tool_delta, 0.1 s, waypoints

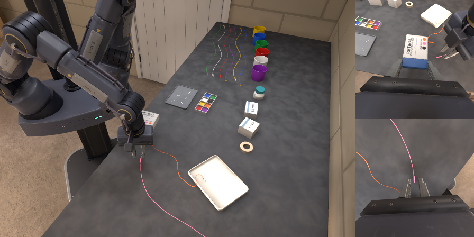R -136 684 508, 0 100 0, -100 0 -6, 20. L -169 629 645, 67 71 -22, -31 0 -95, 65. Camera 728, 0 71 71, 100 0 0

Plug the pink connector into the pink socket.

R501500519501499500500 L500499500500500500490
